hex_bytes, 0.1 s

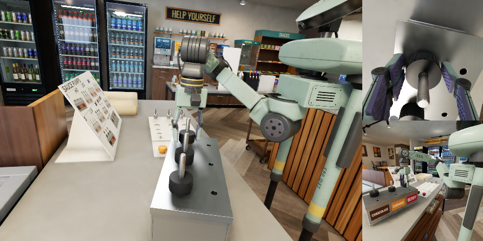R 36 244 562, -1 100 -1, 99 1 12, 56. Base. Camera 397, 3 34 94, 100 -8 0

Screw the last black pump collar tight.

8028028077F8816552882800800800
